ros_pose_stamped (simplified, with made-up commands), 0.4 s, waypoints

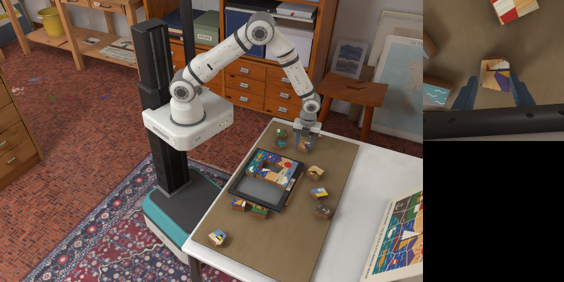R 484 309 44, 0 0 -100, 91 42 0, 49. Base. Camera 1089 -761 1078, -58 50 -65, 68 73 -4
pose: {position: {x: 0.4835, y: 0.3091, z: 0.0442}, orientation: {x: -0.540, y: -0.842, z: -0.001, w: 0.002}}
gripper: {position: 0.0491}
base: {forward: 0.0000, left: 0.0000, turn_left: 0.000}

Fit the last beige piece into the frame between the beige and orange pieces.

pose: {position: {x: 0.4839, y: 0.3031, z: 0.0878}, orientation: {x: -0.499, y: -0.867, z: -0.001, w: 0.001}}
gripper: {position: 0.0371}
